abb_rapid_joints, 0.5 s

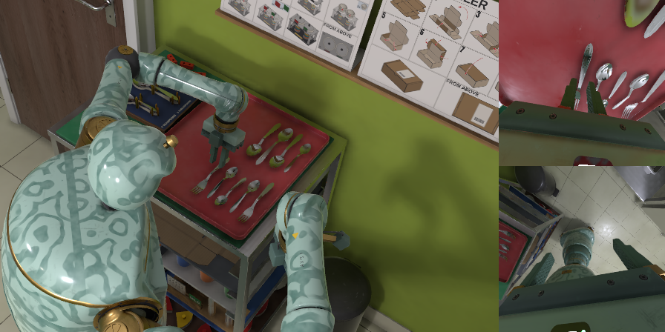R joints 132 38 -99 116 -96 110 -140, 386 -142 1151, 0 0 -100, 0 -100 0, 110. L joints 74 79 -79 111 125 -102 104, 371 388 918, -16 -13 -98, 65 -76 -1, 20. Torso joints 322. Base. Camera 74 -727 2225, 22 62 -75, 96 -26 7
T_ROB_R: MoveAbsJ [131.7,38.5,-99.0,115.6,-96.2,109.9,-140.4], vmax, fine, tool0;
T_ROB_R: g_MoveTo 110.0;
T_ROB_L: MoveAbsJ [74.4,79.1,-78.9,111.3,125.1,-102.2,103.5], vmax, fine, tool0;
T_ROB_L: g_MoveTo 19.8;
Set_torso [321.8];
Set_base [0.0,0.0,0.0];

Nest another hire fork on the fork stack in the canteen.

T_ROB_L: MoveAbsJ [71.9,78.1,-79.6,109.0,122.7,-99.1,101.1], vmax, fine, tool0;
